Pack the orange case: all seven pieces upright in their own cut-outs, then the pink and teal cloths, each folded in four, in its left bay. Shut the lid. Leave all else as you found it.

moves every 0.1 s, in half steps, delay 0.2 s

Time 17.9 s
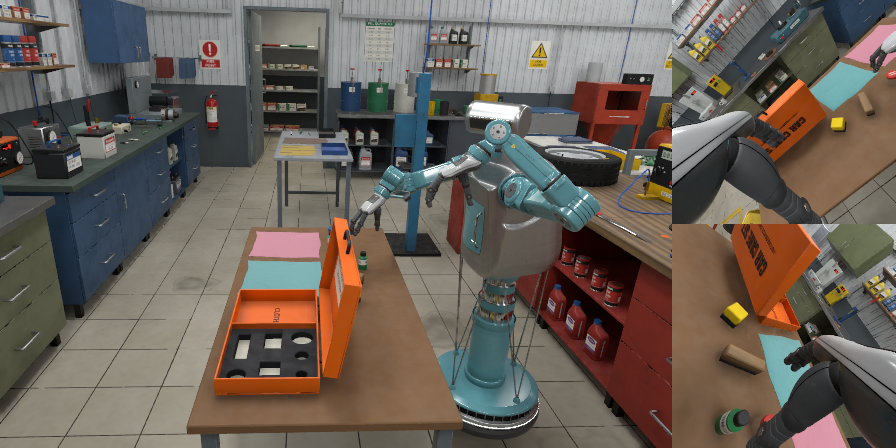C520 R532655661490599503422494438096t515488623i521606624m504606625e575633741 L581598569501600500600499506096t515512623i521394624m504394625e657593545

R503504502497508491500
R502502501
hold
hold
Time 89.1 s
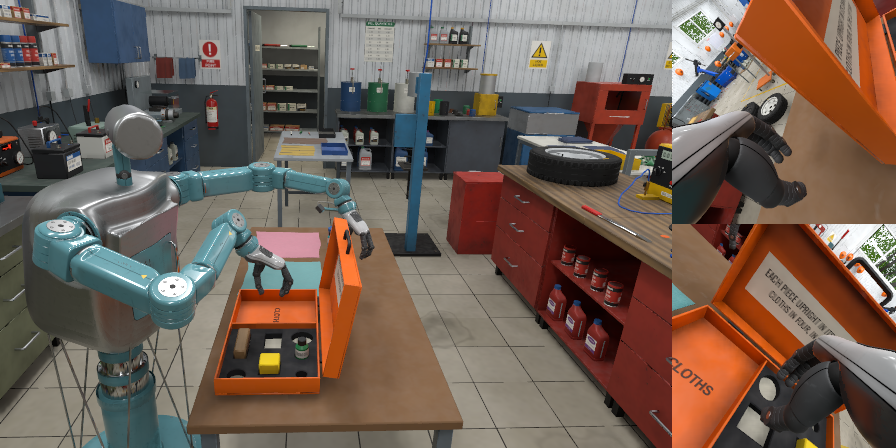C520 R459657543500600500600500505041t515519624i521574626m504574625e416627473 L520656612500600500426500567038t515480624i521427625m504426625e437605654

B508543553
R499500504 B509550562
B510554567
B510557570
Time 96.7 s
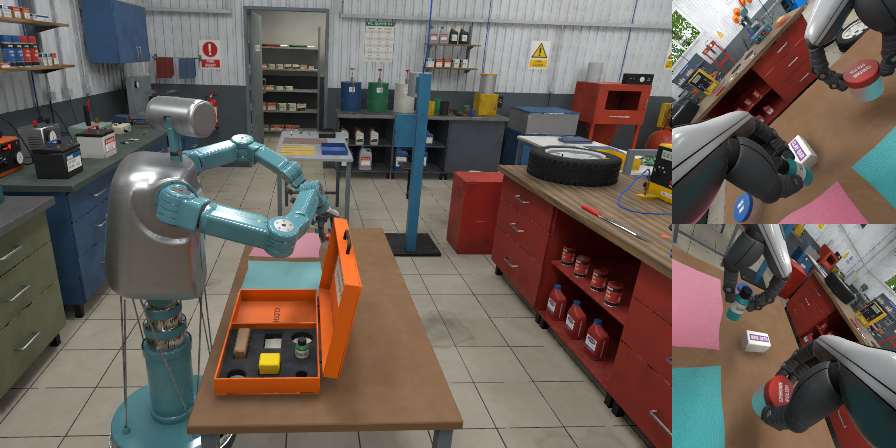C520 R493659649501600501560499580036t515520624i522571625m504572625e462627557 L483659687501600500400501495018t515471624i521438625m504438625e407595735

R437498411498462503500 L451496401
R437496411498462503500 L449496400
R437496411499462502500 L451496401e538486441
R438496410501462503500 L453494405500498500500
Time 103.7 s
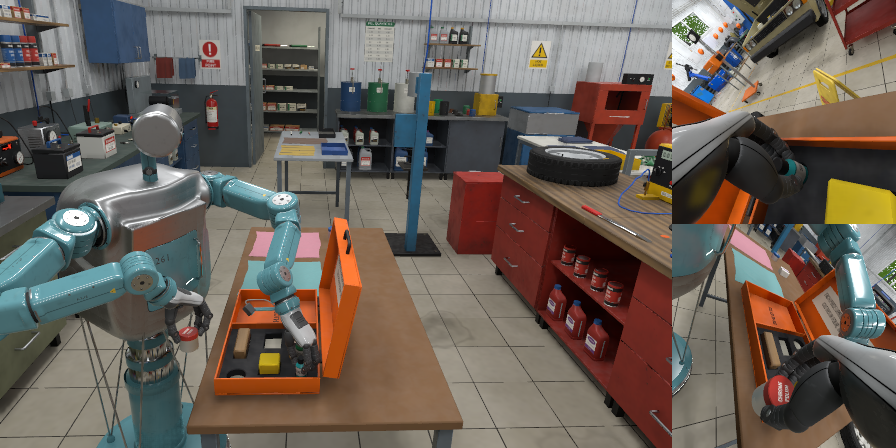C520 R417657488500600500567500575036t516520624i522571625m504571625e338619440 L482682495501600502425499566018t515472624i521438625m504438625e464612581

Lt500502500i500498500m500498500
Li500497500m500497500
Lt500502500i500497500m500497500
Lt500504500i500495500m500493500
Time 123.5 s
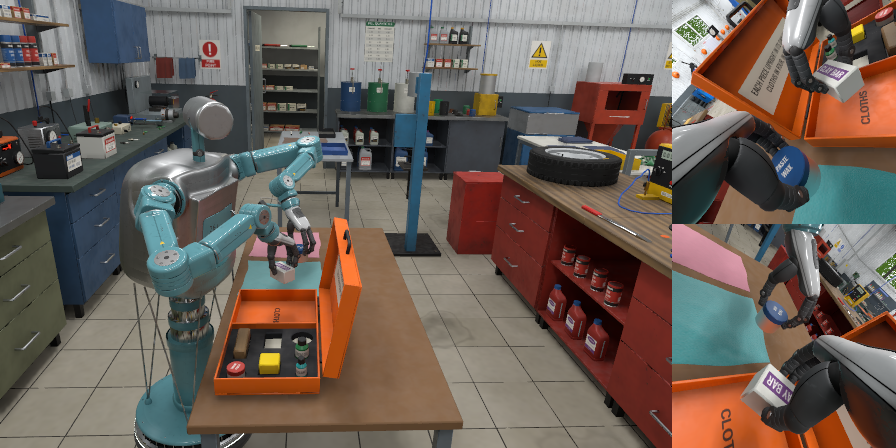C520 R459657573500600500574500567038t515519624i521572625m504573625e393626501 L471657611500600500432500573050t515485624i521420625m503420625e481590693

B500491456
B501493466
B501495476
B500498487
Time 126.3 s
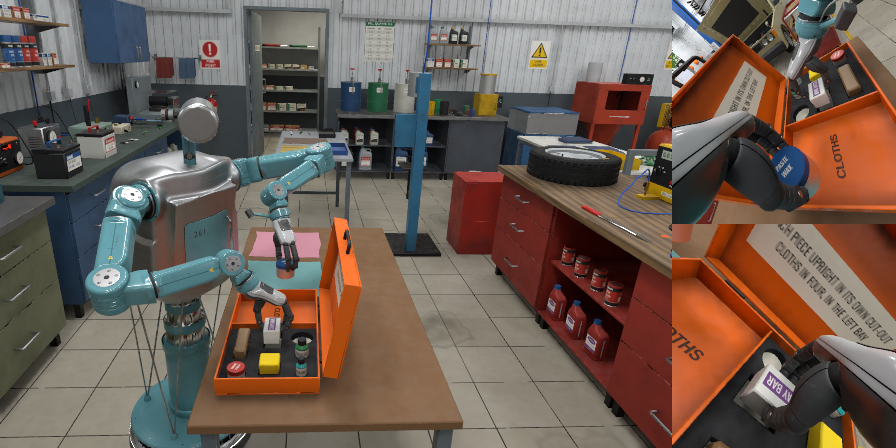C520 R460678531501600499600499505038t515519624i521572625m504573625e371635498 L463657587500600500447500585050t515485624i521420625m503420625e487590669

hold
R499500502500502500500
hold
R501506503m501491497
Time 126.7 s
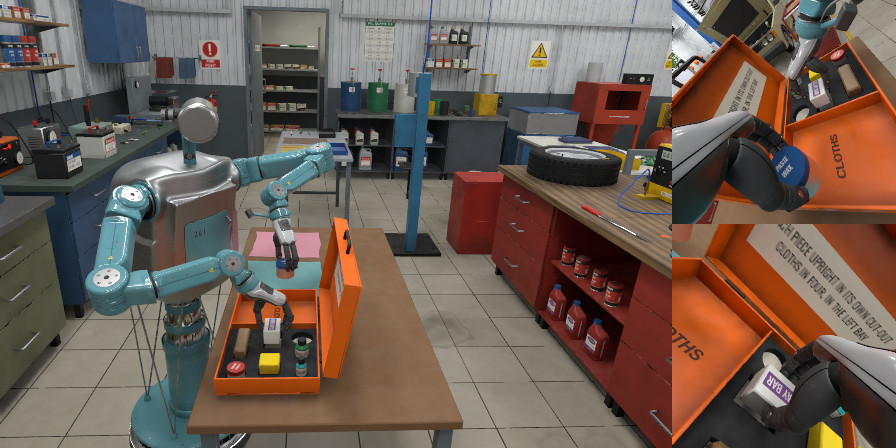C520 R460678531501600499600499505038t515519624i521572625m504573625e371635498 L463657587500600500447500585050t515486624i521420625m505420625e487590669

R502512501
R500520500e497502501
R500524500e496502499
R500524500
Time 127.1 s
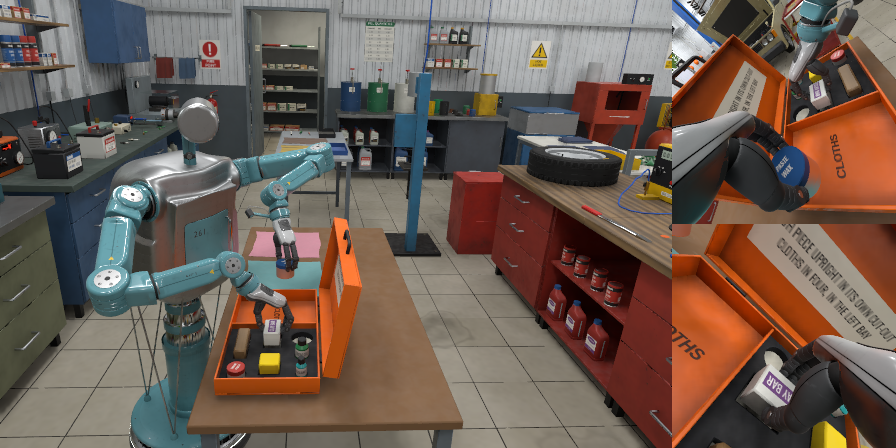C520 R460680532500600499600500504038t515519624i521572625m504573625e371636498 L463657587500600500447500585050t515486624i521420625m505420625e487590669

R500522500
R500514500
R500508500
hold
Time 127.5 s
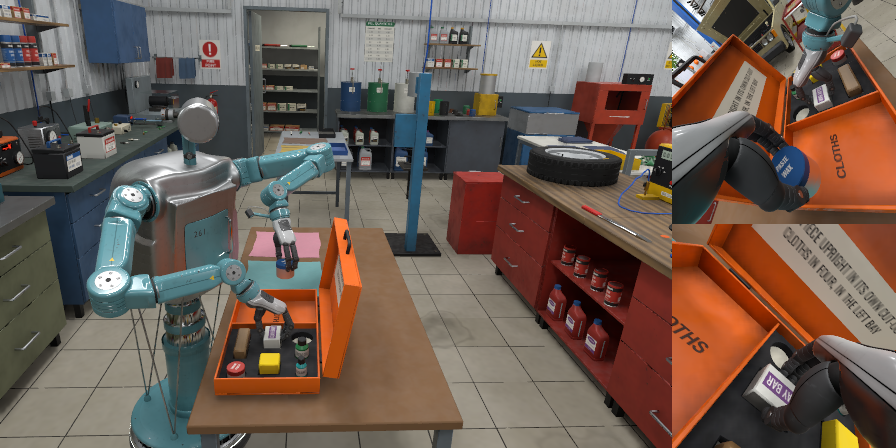C520 R460685531501600499600499504038t515519624i521572625m504573625e370637499 L463657587500600500447500585050t515486624i521420625m505420625e487590669

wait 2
Rt501512498i500492499m500496499
Rt500501500i500499500m500499500
Rt500499500i500501500m500501500
Rt500499500i500502500m500502500
Rt500499500i500502500m500502500
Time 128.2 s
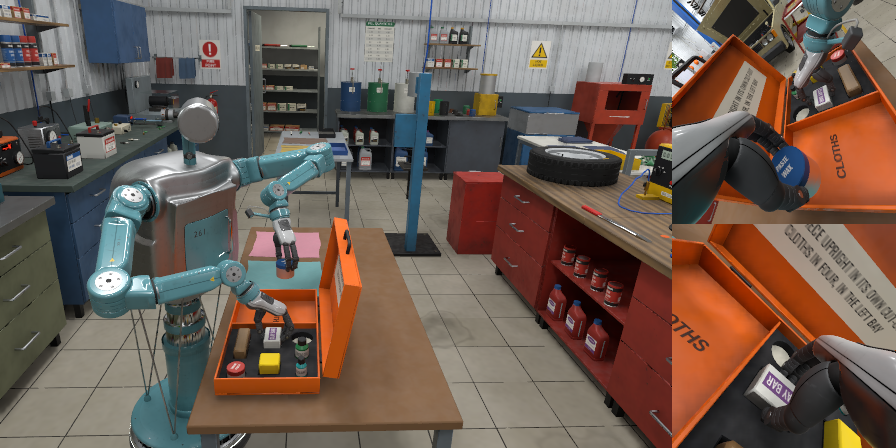C520 R461685531501600499600500504040t515518624i521573626m504573625e370637499 L463657587500600500447500585050t515486624i521420625m505420625e487590669

Rt500498500i500503500m500503500
Rt500496500i500505500m500505500
hold
Rt500499500
Lt503475495m500509499
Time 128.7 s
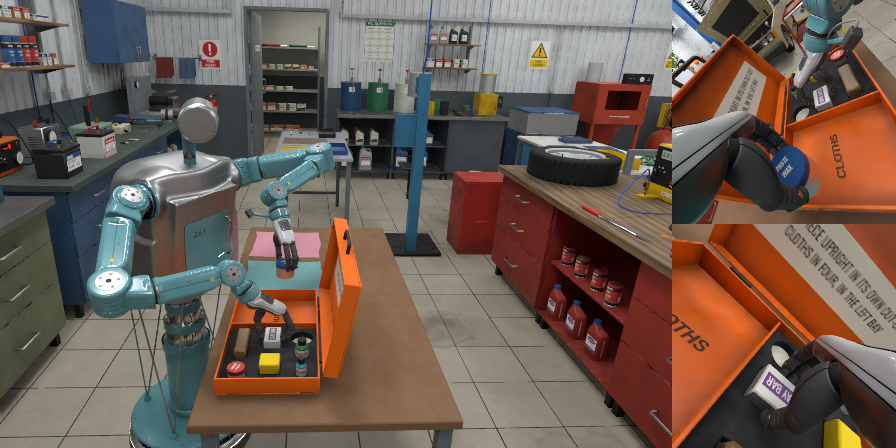C520 R461685531501600499600499504047t515515624i521577626m504577626e370637499 L463657587500600500447500585050t515486624i521420625m505420625e487590669

R500494500 L503500492
R500480500 L507500476
R500458500 L515498452
R498436499 L521498430
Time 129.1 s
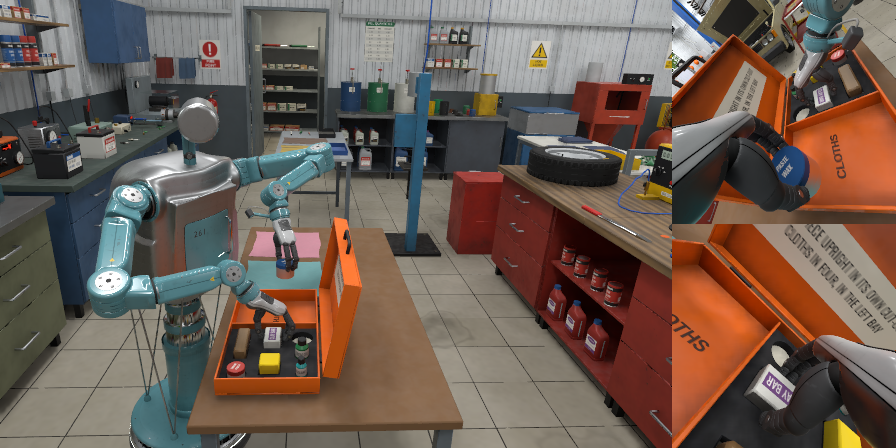C520 R461685532501600499600499504051t515514624i521579626m504580626e370637499 L463657587500600500446500584050t516486624i521420625m504420626e487590669

R497420498 L527498414
R493414495 L531498405e488504429
R479420485 L531498400498498499500e482504423
R455438467500502500500 L533498399e478508422
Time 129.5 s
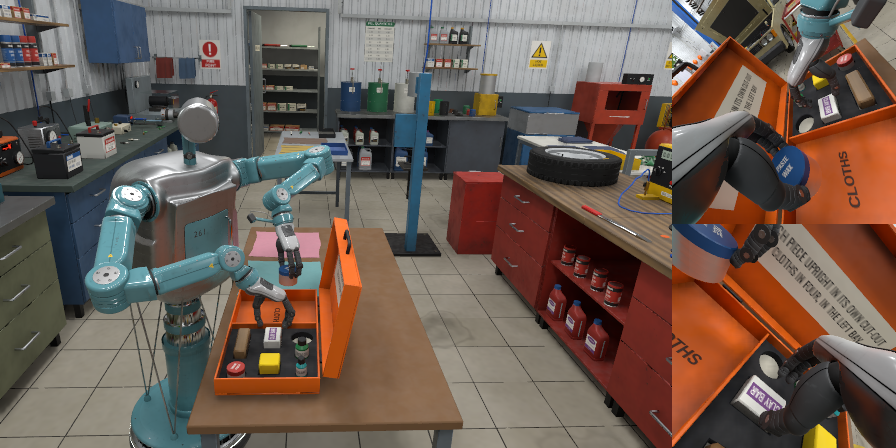C520 R460672531501600499600499504051t515514624i521579626m504580626e371633497 L468657573500600501446499584050t517486624i521420625m504420626e487591658

R438460456502502501500 L533498399e474512422
R435474453502502501500 L531498400
R445486460502502501500 L529514408
R460492470 L525534420
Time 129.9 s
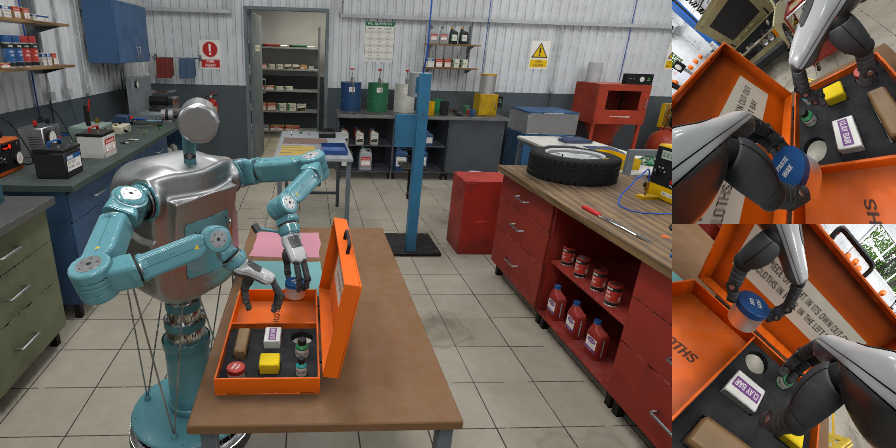C520 R450658524501600500600499503051t515514624i521579626m504580626e359623492 L475657550500600501446499584050t517486624i521420625m504420626e480594638

R475496483 L518558445t500475495
R488498492 L509574472e488570475
L506572492e497576493
L503558499e499566502
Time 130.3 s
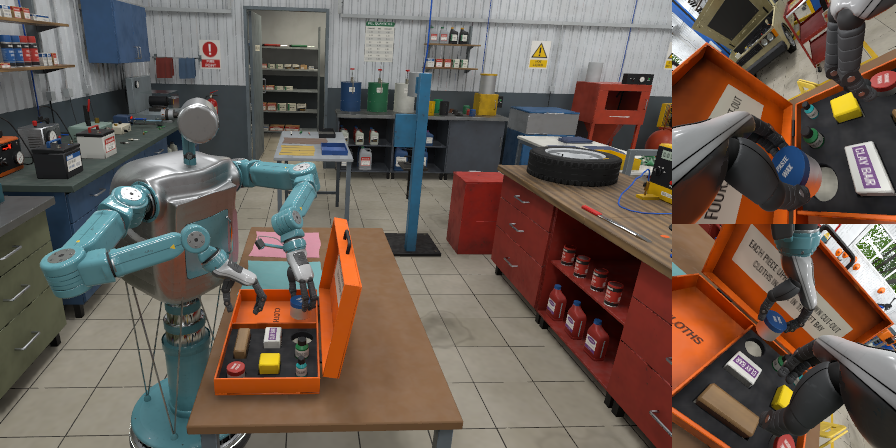C520 R443657519501600500600499502051t515514624i521579626m504580626e351621492 L479663536499600501446499584050t517486624i521420625m504420626e475601628

L500536500e498542503
L500516500
hold
hold
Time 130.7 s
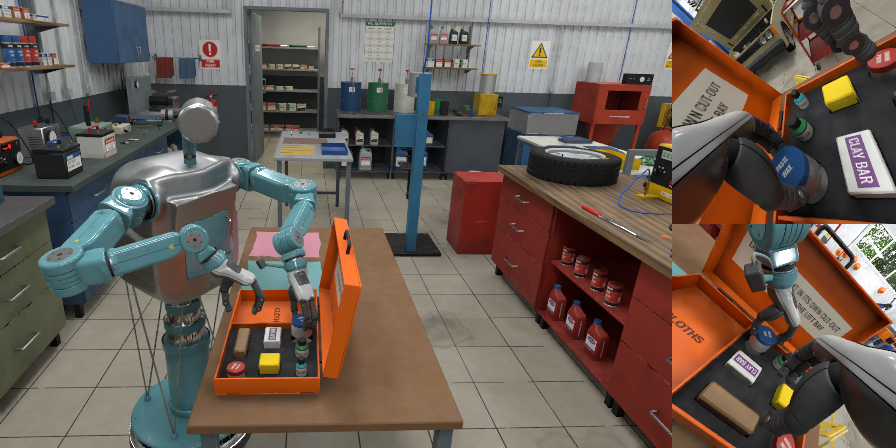C520 R442657519500600500600500502051t515514624i521579626m504580626e351620492 L480676535500600500446500584050t516486624i521420625m504420626e474614627

L499500502
hold
hold
L502500501501500498500
L503502499505500496500e495508494
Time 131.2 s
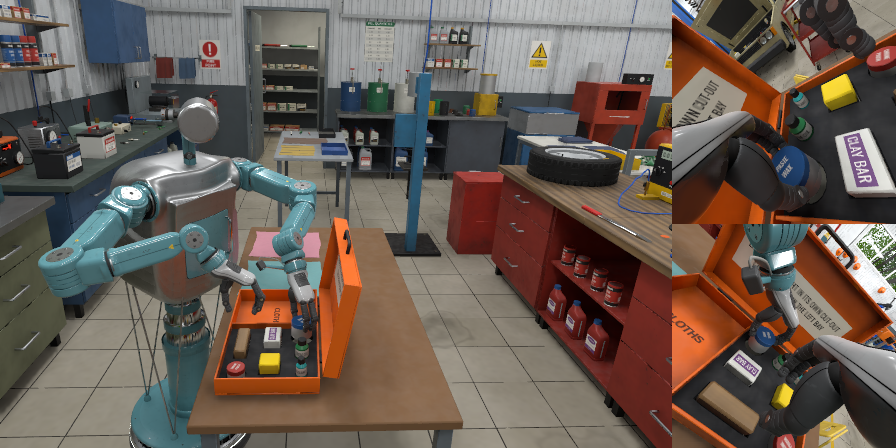C520 R442657519500600500600500502051t515514624i521579626m504580626e351620492 L480676535500600500446500584050t516486624i521420625m504420626e474615627

L501506498e495516494
L498514499e496522499
L500520500e496524502
L500524500e494524501
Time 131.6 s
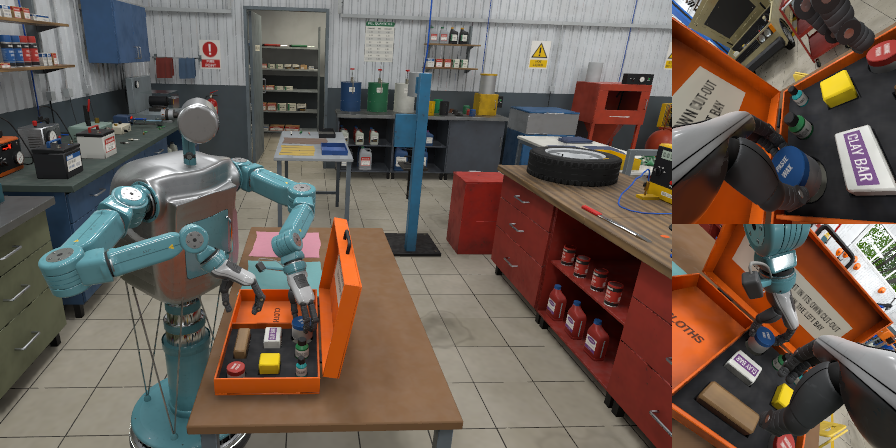C520 R442657519500600500600500503051t515514624i521579626m504580626e351621492 L480677535502600502446499584050t516486624i521420625m504420626e474616627

L500524500e494524501
L500522500e494524501
L500514500
L500506500
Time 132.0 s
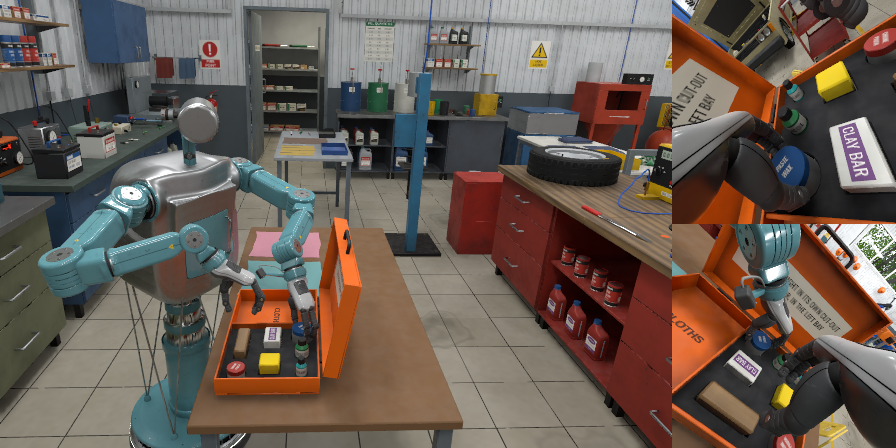C520 R442657519500600500600500502051t515514624i521579626m504580626e351620492 L480682535502600502446499584050t516486624i521420625m504420626e473621627

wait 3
L500502500t500481497i499512499m501507499
Lt500494500i500504500m500502500
Lt500501500i500499500m500499500
Lt500501500i500499500m500499500
Lt500501500i500498500m500498500
Lt500502500i500498500m500498500
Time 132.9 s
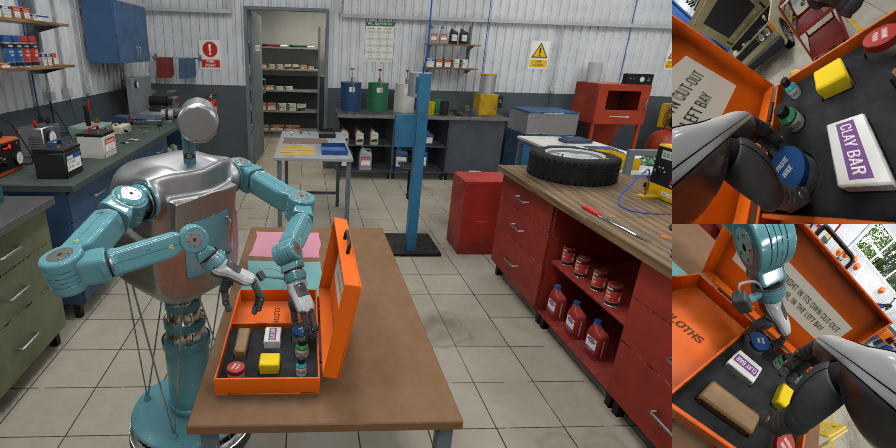C520 R442657519500600500600500502051t515514624i521579626m504580626e351620492 L480684535502600502446499584054t516488625i521419625m504418626e472623627

Lt500506500i500494500m500494500
hold
Lt500504500i500497500m500497500
Lm500499499
L500498500
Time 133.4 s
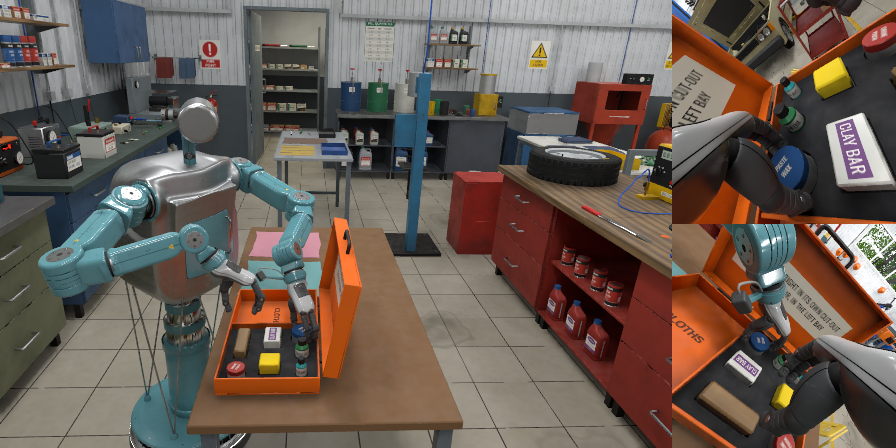C520 R442657519500600500600500502051t515514624i521579626m504580626e351620492 L480684535502600502446499584065t516493625i521413625m504413626e472624627

L500482500
L500460500t500499500
L500434500
R502500501500502500500 L499414504
R507500514500506500500 L500410524500504500500e527450528
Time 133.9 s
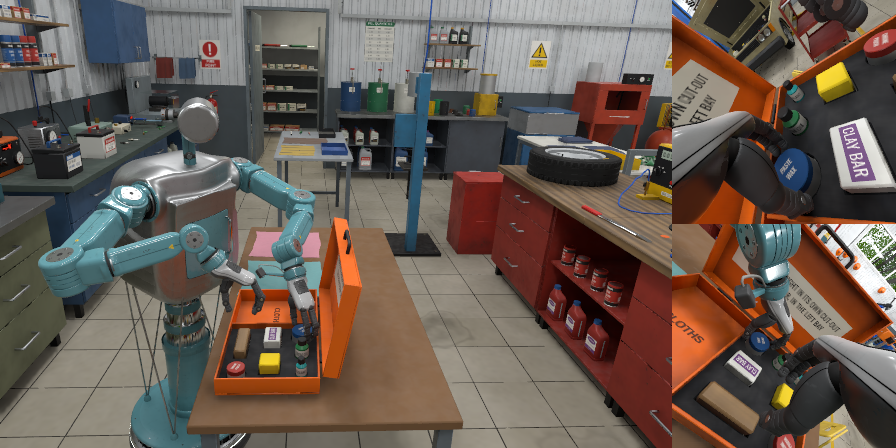C520 R442657519500600500600500502051t515514624i521579626m504580626e351620492 L480678535502600502446499584065t516493625i521413625m504413625e473620627

R516500533500512500500 L498420549500510500500e538454550
R528500555500518500500 L499450579500516500500e546472578
R537500574500526500500 L497478600501520503500
R544500585500530500500 L496494609501522503500
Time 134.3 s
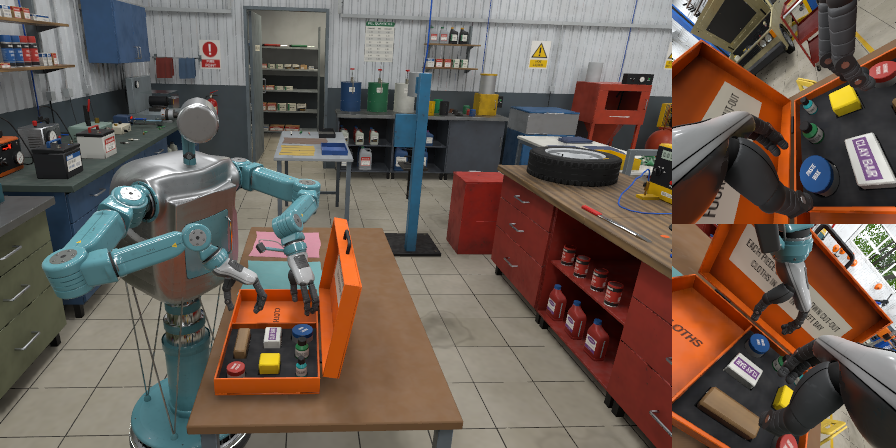C520 R444657522500600500600500498051t515514624i521579626m504580626e354622492 L480662540502600501448500586065t516493625i521413625m504413625e478612633

R545498591498532499500e623524533 L495498610501522503500
R545498594498532499500e628518546 L495498610502522501500
R545498594498534499500 L495496610501522503500
R544500588500532500500 L495496610501522503500
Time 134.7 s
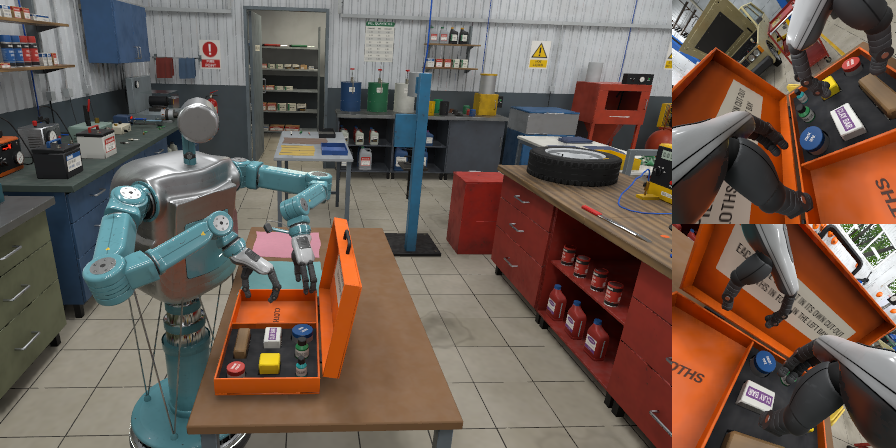C520 R454657541501600500597499475051t515514624i521579625m504580626e383628499 L479659564502600500464500593065t516493625i521413625m504413625e488612661

R539502582500528500500e599498568 L495498610501522503500e495492618
R529500564500522500500e574478551 L495498610502524501500
R521500543499516497500e550472534 L495496610502524501500
R511500522e523482516 L496496606501522503500
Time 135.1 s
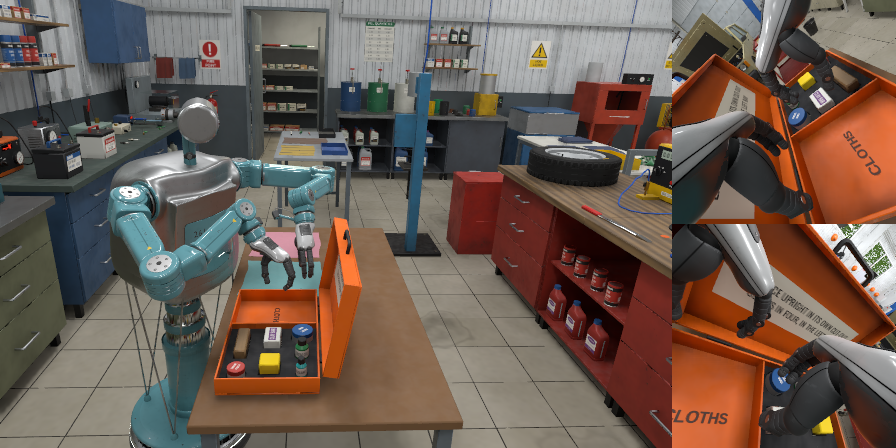C520 R462657557501600500590499456051t515514624i521579625m504580626e400630510 L479658584501600500477501597065t516493625i521413625m504413625e489611679

R503500507500502500500 L497496597501520503500
R500500500 L496498577501516503500
L497500554501510503500
L499500526502506501500
